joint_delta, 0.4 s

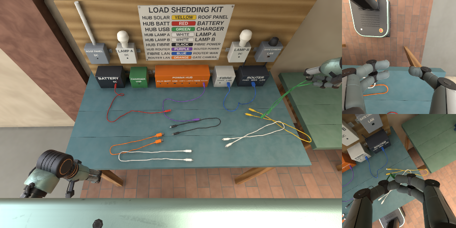R joints 17 57 101 48 -91 124, 538 -518 359, 39 -16 -91, -43 -90 -3, 0, tips 0 -7 130, 12 1 131, -12 2 131. L joints -32 33 119 28 -83 -75, 257 343 77, 0 0 -100, 0 100 0, 36, tips 0 27 129, 12 -26 131, -12 -26 131. Torso joints 910. Base. Head 0 58. Camera 121 -1 817, 52 0 -85, 0 -100 0

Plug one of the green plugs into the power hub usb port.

R571518512527432501501t500520483i500484487m500483486 L500500500500500500501t500500501i500500500m500499500 B500500500 E499499
